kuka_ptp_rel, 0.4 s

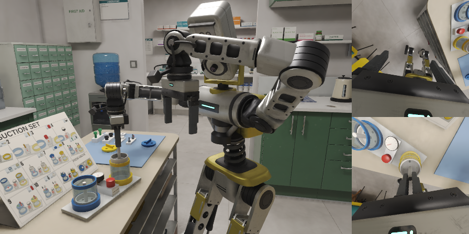R joints 95 47 -84 109 -83 98 78, 414 -180 176, 0 0 -100, -26 -97 0, 10. L joints 140 44 -109 106 128 -98 59, 361 182 333, 0 0 -100, 0 -100 0, 110. Torso joints 424. Base. Camera 715 728 520, -51 -82 -25, -85 53 -1

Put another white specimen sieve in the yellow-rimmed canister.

R: PTP_REL {A1 -3.17, A2 0.50, A3 -1.52, A4 1.06, A5 -3.26, A6 -2.92, A7 0.08}
R: GRIP(0.0)
